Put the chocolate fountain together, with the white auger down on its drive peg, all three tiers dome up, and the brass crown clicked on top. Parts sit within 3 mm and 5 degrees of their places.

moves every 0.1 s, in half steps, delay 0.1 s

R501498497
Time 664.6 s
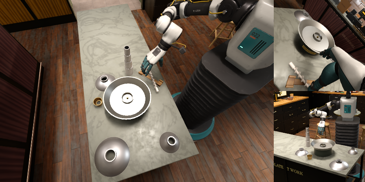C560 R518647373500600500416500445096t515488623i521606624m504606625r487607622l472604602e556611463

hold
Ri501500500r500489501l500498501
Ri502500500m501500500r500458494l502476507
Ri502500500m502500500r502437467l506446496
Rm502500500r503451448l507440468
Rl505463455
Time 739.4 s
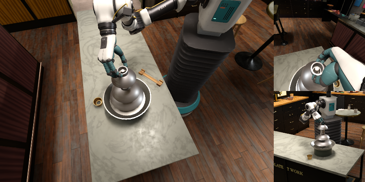C560 R478601334541589479456499410039t515517624i524571625m506571625r490543556l478542551e492608426

R503540501
R503544501
R503542501
R502534503
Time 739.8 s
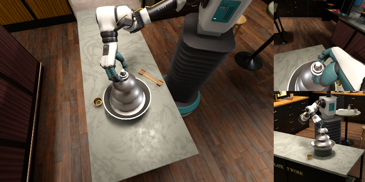C560 R478609334541589479456499410039t516517624i524571625m506571625r490543556l478542551e491610431

R504522502
R503510501
hold
hold
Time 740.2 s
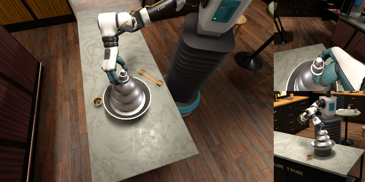C560 R478614334541589479456498410038t516517624i524571625m506571625r490543556l478542551e491611434

hold
Rt500506500i500498500m500496499
Rt499500500i500499500m500499500
Rt500498500i500502500m500502500
Rt500496500i500504500m500505500
Rt500494500i500509500m500510500r500499502l500499501
Rt500496500m500508500r500497503l501497503
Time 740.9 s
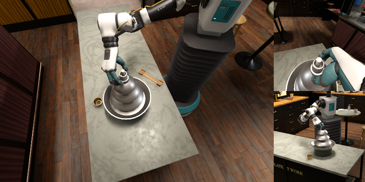C560 R478614334541589479456499410048t516513625i524575625m507576625r490542556l478541551e492611434

Rt499500500m500504500r500498506l501498505
Rr500499504l501499503
R496490508t500494500i500508500m500508500r500500503l500500502
R481480515t500493500i500508500r500500502l500500502
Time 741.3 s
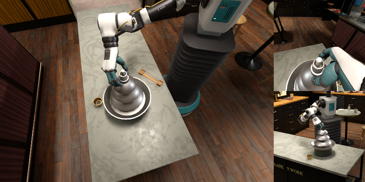C560 R478614334541589479456499410054t515512625i524580625m507581625r490540561l479539555e492611434

R461468528r500500502
R446456538r500500502l501500502
R433462540499506503500r500500502l501500502
R420480534501514502500r500500502
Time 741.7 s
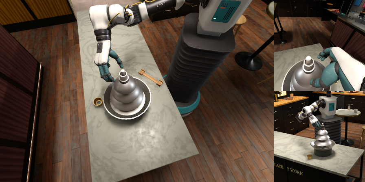C560 R468607341540589478455498411068t515505625i524588625m507588625r490540564l479539558e488602440

R415514523503520501500r500500502l500500501
R417548509503520501500l500500501
R422574499501520502500
R428586493499520503500
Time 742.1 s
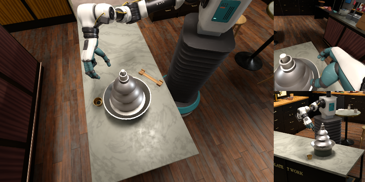C560 R451615343537589475444499417068t515505624i524588625m507588625r490540566l479539560e488603438

R432588492499520503500
R438590493499520503500
R441592494498520504500
R443596494498522504500
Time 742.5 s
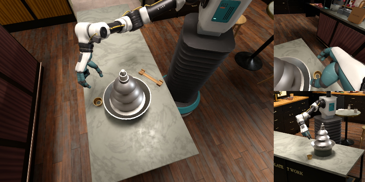C560 R439631341533590470435499424068t515505624i524588625m507588625r490540566l479539560e491609434

R450598493499522503500
R460602491499522503500
R477602487501524502500
R498598482502522499500
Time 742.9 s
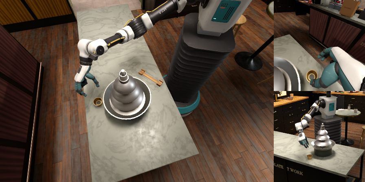C560 R429651340528590465425497434068t515505624i524588625m507588625r490540566l479539560e495615425

R514582481502520499500
R520562487502516499500
R517536496502510499500
R510514501
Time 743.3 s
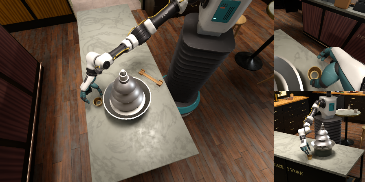C560 R430667336525590463417500444068t515505624i524588625m507588625r490540566l479539560e501622420

R506500501500502500500
hold
hold
R507516503
